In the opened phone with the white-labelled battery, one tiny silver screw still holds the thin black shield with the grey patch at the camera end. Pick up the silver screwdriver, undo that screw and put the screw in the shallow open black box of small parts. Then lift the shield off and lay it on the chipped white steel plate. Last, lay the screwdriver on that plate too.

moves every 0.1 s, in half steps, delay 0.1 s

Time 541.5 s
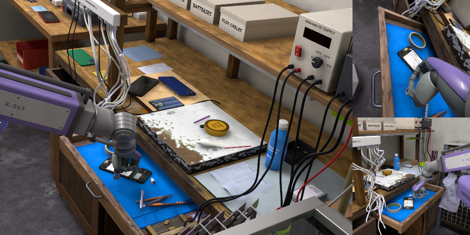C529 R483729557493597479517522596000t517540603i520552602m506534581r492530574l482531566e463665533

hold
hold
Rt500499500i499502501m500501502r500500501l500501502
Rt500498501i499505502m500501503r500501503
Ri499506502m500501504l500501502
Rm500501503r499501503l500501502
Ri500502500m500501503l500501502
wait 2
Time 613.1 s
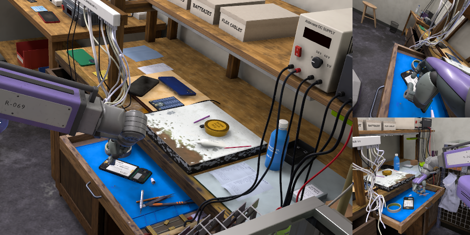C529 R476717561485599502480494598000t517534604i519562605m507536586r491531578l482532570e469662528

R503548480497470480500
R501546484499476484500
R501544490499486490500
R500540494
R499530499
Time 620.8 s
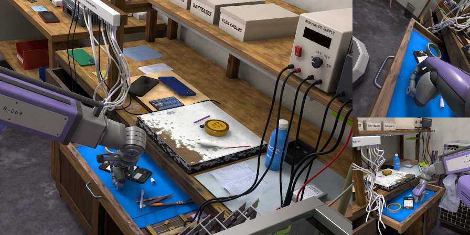C529 R483737556503599486471514595000t516542603i521551601m507532569r492528562l483531555e471673531

Rm500501507r499501504l501500506
Rm499501506r499501504l501500506
Rm500501505r500500503
Ri500499500l500500503
Rm500500502l500500503
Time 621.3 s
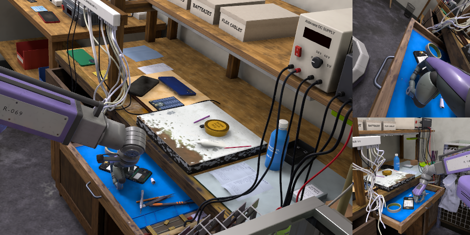C529 R483737556503599486471514595000t517541603i521553601m507533577r492529569l483531561e471673531

hold
Rr499500500
Rt501501500l501501501
Ri500499500
Rr500500499
R499496499m500500501r500501500l501500502
R499490499t501498500i500503501m500501505r500501503
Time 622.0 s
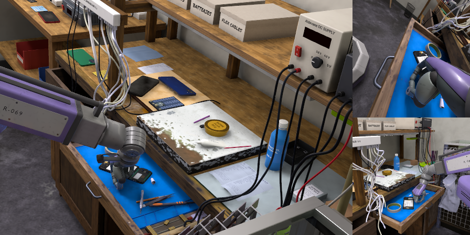C529 R483736556503599486471514595000t517541603i520552602m507533578r492529570l482531563e471673531

R494488494501494501500t501496501i499507502m499503508l500502504
R487490490504484504500m499503508r500501503l500502505
R483494486507478504500r500501503
R482494484508476506500t500499500m500501502r500501503
R482498484507478504500l500500502
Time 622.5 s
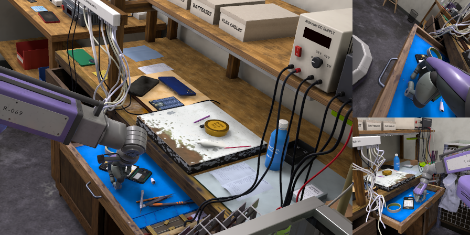C529 R481735555502599489462511592000t518537604i519559604m506536587r492531575l482532568e471672530

R484502487506482506500r500500502
R489502491504488504500
R496500496l500500501
R499500499500498500500l500500501
hold
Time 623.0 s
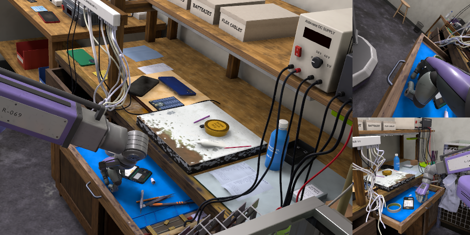C529 R477735552500600494450505586000t518537604i519559604m506537587r492531578l482532570e472673528

R499498499
hold
R499500499
R499504499
R499506499
R499506499
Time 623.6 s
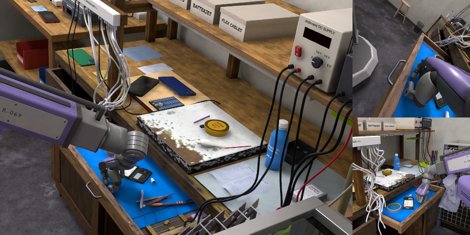C529 R477736552500600493450506586000t518537604i519559604m506537587r492531578l482532570e472674528

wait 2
Ri499500501
Rt500502500i500499501
Rt500505500i500496500
R501500499
Ri501496499
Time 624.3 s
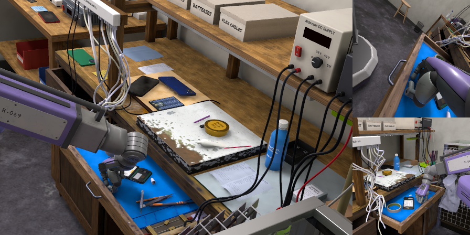C529 R477736552500600493450506586000t518539604i519557604m506537587r492531578l482532570e472674528

Ri501497499
hold
Rt500501500
Rt500502500
Rt500499499i500499499m500500499r500500499
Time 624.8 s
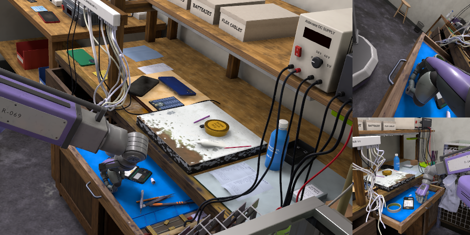C529 R477736552500600493450506586000t518542604i520554603m506537587r492531578l482532570e472675528

Rt500499499i500498499m500498496r500499496l501500498
Rt500500499l501499496
Ri500498499m500498496r500499496
Ri500498499m500499496r500499496l501499497
Rr500499496l501500498
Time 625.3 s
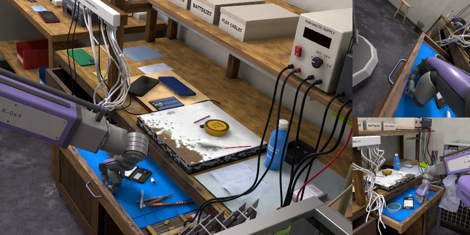C529 R477736552500600493450506586000t518541603i520552602m506535583r492530574l482531566e472675528

Rm500499497r500499496l501500498
Rm500499498
hold
hold
R499496499
R499492499
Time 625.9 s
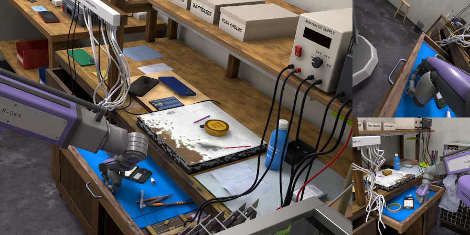C529 R477736552500600493450506586000t518541603i520552602m506533579r492529571l483531564e472675528

R499488499
R499486499
R500482500
R503480500
R506480503
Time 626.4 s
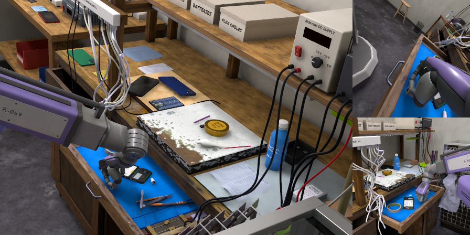C529 R477733552500600493450506586000t518541603i520552602m506533579r492529571l483531564e472672528

R508480503
hold
hold
R499498499
hold
hold
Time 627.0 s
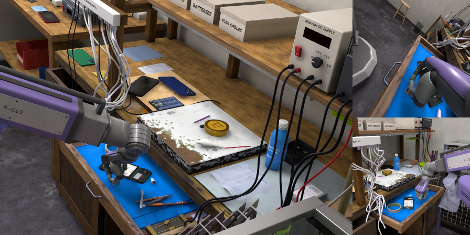C529 R479730553500600493450506586000t518541603i520552602m506533579r492529571l483531564e473669528

R499480499
R500462500
R510456501501506499500
R523460503500512497500
R535464504501520496500
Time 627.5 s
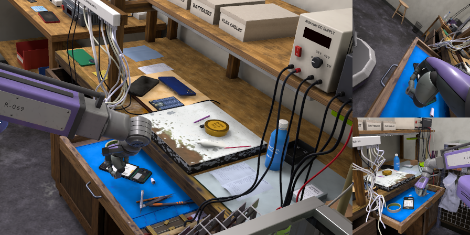C529 R480723553500600494452506588000t518541603i520552602m506533579r492529571l483531564e473665528

R547464507501526493500
R555464507503532492500
R559462509503534492500
R562462509504534490500
R562462509504534490500
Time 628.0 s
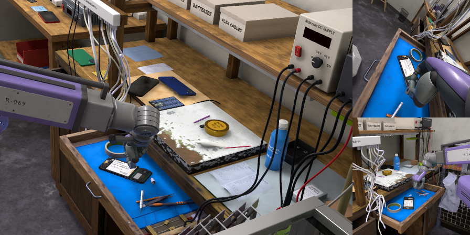C529 R493714556504600494476506597000t518541603i520552602m506533579r492529571l483531564e477657527

R562462509506534492500
R562460509504534493500
R562462509503534492500
R564462510504534490500
R562464512504534490500
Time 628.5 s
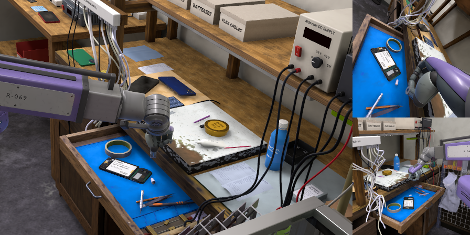C529 R510705558509599496506504600000t518541603i520552602m506533579r492529571l483531564e482650527

R562466512503532492500
R562468512503532492500
R565470512503532492500
R564472513503532489500
R566476513503532489500
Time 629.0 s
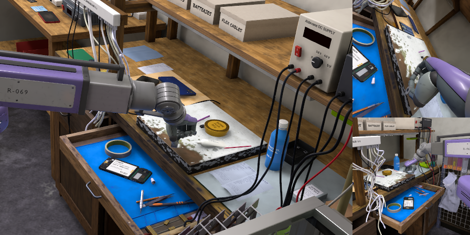C529 R526697561515599495534500594000t518541603i520552602m506533579r492529571l483531564e488644530

R568478514503532489500
R569478513504532490500
R571480512506534489500
R573482512507534487500
R573482512507532484500
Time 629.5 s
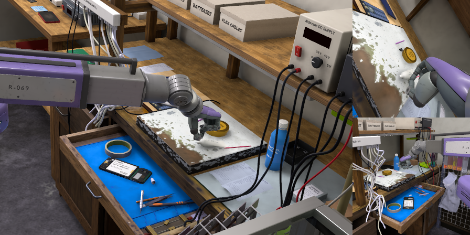C529 R545692565521598493559493580000t518541603i520552602m506533579r492529571l483531564e496642536

R575482510509532486500
R576480509510532484500
R578480507511530483500
R578480507513528484500
R576482506514528483500
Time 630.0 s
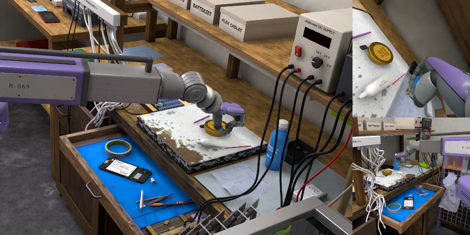C529 R565687567531595495577478560000t518541603i520552602m506533579r492529571l483531564e505642543

R566482505514524486500
R554484503511520489500
R531490500506512492500
hold
R500498497
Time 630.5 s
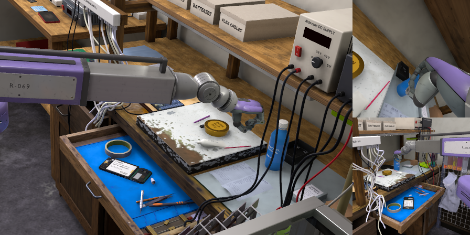C529 R579684569539592497583466544000t518541603i520552602m506533579r492529571l483531564e514643547

hold
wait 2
Re500502500
Re501502501
R497496500e500502500
Re500502500
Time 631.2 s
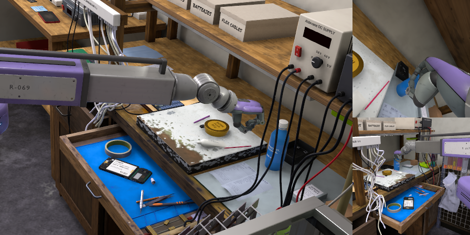C529 R579684568539592497583466545000t518541603i520552602m506533579r492529571l483531564e514644547

R499494499e500504503
Re503504500
Re501506501
Re500506500
Re500506500
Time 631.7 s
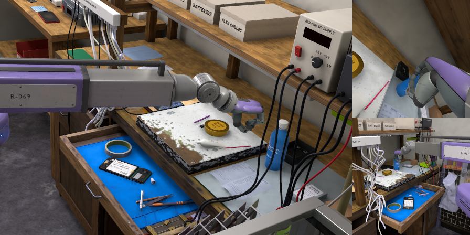C529 R579683568539592497583466545000t518541603i520552602m506533579r492529571l483531564e514645547

Re501506501
R499498499e501506501
Re501508501
Re501504501
Re500504500
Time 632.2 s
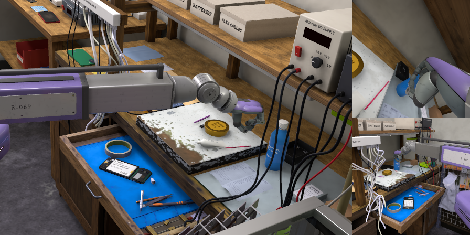C529 R579684568539592497583466545000t518541603i520552602m506533579r492529571l483531564e514647547

hold
hold
hold
hold
hold
R504504507499500499500
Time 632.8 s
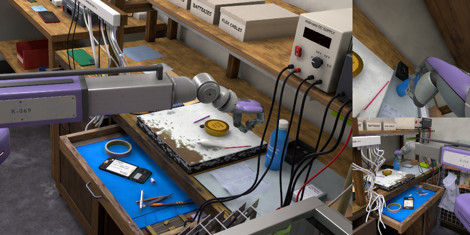C529 R579684568539592497583466545000t518541603i520552602m506533579r492529571l483531564e514647547

R511506514496500499500
R518508516494500497500
R521508510493500496500
R521508507492500497500
R520506509493500499500
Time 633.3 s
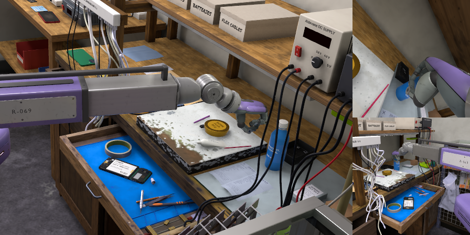C529 R583686571541591493582467546000t518541603i520552602m506533579r492529571l483531564e517649550

R518506510494500497500
R520506511494500497500
R518506513494500497500
R517508514494500497500
R515508516494498497500
